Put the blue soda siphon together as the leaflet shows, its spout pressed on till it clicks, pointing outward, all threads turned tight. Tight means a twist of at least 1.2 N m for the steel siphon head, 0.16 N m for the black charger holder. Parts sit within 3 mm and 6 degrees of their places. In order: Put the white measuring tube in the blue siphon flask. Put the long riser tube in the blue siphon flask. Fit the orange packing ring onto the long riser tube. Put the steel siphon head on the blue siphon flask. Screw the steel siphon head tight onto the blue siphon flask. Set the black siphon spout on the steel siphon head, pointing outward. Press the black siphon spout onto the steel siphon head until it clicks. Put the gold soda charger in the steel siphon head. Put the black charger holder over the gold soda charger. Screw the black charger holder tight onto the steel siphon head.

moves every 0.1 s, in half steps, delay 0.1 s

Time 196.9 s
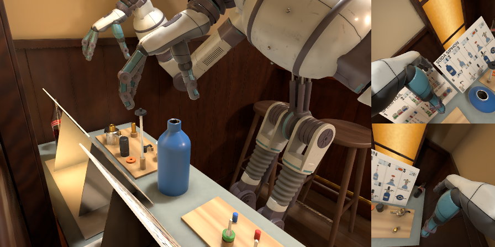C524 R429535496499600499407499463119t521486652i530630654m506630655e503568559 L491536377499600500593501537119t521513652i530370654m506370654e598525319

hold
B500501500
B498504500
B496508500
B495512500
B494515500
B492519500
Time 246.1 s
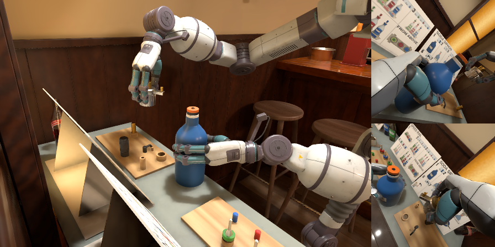C524 R475556445497600500465499406043t522524653i530588655m506587654e566541534 L509590422425517564565500576088t523494653i531387655m507386654e673600372

R578436444501482497500
R584450441501482497500
R589466438498482497500
R585490440498482497500
R576516447499482498500
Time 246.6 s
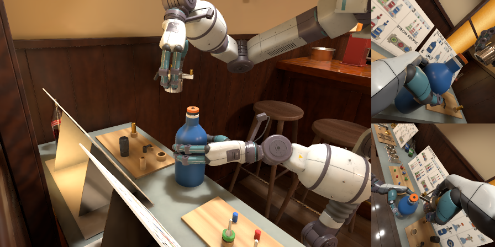C524 R498541430498600500482499402043t522524653i530588655m506587654e563539532 L509590422425517564565500576088t523494653i531387655m507386654e673600372

R556532461501486497500
R529538479499492498500
R510534490499494498500
R502524496
R499510498
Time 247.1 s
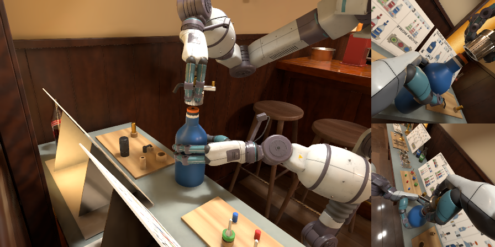C524 R510548421498600500493500400043t522524653i530588655m506587654e566544530 L509590422425517564565500576088t523494653i531387655m507386654e673600372

hold
hold
hold
R498500501501500497500t502531492
R496502500500500496500
R494506501499500494500
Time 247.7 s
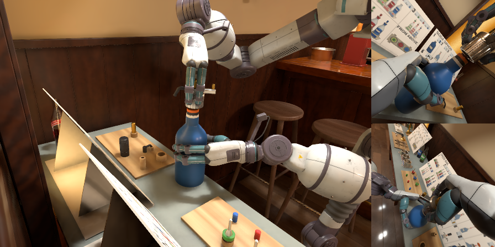C524 R511549421499600500493500400043t522524653i530588655m506587654e566544530 L509590422425517564565500576088t523494653i531387655m507386654e673600372

R494510501501500495500
R496516500
R497520499
R500526500
R500528500
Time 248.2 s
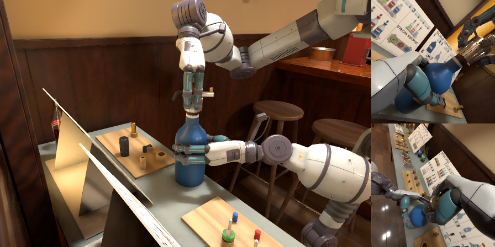C524 R510553421502600500493501400043t521524653i530588655m506587655e566545529 L509590422425517564565500576088t523494653i531387655m507386654e673600372

R498528501499502498500
R498522501499510498500
R498514501500534500500
R500508500501558502500e530514520 Lt499463496i498525499
R500504500501574502500e531520514
